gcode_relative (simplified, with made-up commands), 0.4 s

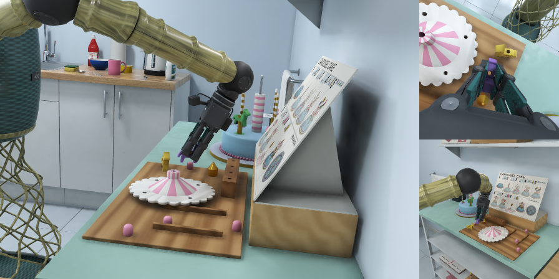R 765 -293 917, -45 -4 -89, -10 99 0, 16. Base. Camera 852 -1409 1244, -4 97 -25, 100 6 8

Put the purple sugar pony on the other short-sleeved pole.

G91 G1 X-0.6 Y-0.2 Z7.4 A0.0 B0.0 C0.0 S0.2
